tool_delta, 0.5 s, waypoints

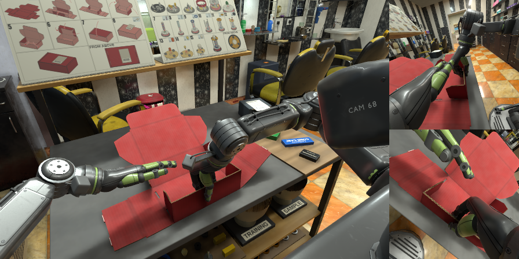R 15 467 454, 11 98 -18, -60 21 77, 0, tips 15 39 124, 21 52 124, 5 50 124, -13 48 121, -28 51 110. L -116 422 402, 55 83 -8, -59 32 -74, 30, tips 56 -104 74, 27 -143 97, 4 -154 102, -17 -145 97, -40 -123 85. Base. Camera 1366, -2 49 87, 100 3 0

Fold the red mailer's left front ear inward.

R499503505499500501501t502529487i499491496m500493497r502496498l500501500 L425465512514517499499t500500500i500500500m500500500r500501500l500500500 B500500500
